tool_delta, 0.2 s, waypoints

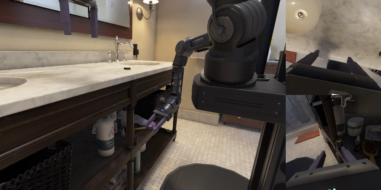R 58 445 879, -63 47 -61, -69 0 72, 62. L -220 -54 621, 0 100 0, 47 0 88, 110. Camera 531, 1 27 96, 100 -2 0

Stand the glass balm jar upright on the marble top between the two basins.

R486523531497508501500 L500500500
